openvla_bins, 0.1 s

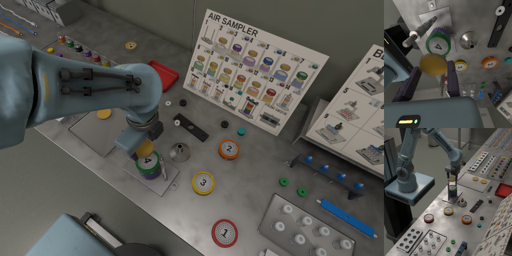R -111 27 541, -3 51 86, 54 -71 45, 54. Base. Camera 664, 4 -52 -86

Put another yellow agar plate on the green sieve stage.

127 133 136 128 128 128 179 128 128 128
